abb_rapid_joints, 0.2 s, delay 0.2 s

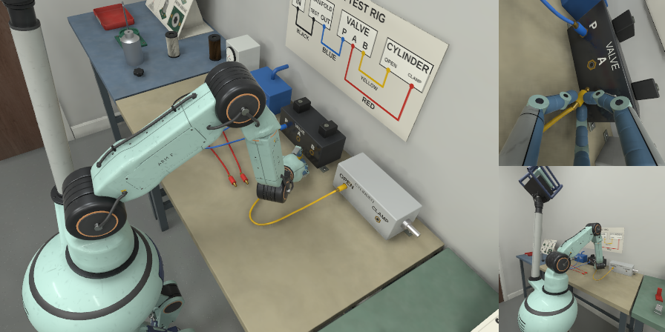R joints 3 45 116 -48 -59 69, 579 125 36, 70 60 -39, 71 -53 47, 13, tips 0 -16 146, 9 6 144, -15 8 146. Torso joints 280. Base. Camera 45 -589 924, 31 61 -73, 90 -43 2
MoveAbsJ [3.2,44.7,115.9,-47.9,-59.1,69.3], vmax, fine, tool0;
g_MoveTo 13.0;
Set_thumb [0.0,-16.1,145.6];
Set_index [9.4,5.5,144.1];
Set_middle [-14.6,8.0,145.6];
Set_torso [280.0];
Set_base [0.0,0.0,0.0];

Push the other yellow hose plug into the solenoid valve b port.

MoveAbsJ [-3.2,39.5,121.9,-26.9,-51.8,57.6], vmax, fine, tool0;
g_MoveTo 0.0;
Set_thumb [0.0,-12.1,143.6];
Set_index [7.6,4.2,142.8];
Set_middle [-10.5,4.0,143.6];
